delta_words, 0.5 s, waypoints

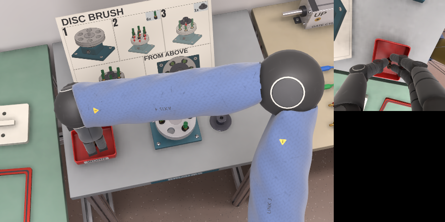R -212 1164 425, 0 100 0, 37 0 -93, 3, tips 0 -13 176, 15 10 178, -15 14 178. Base. Camera 2098, -1 92 40, 100 1 0

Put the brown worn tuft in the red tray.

R down 8 near 1 tipaway 0 close 1t500501499i500502500m500498499
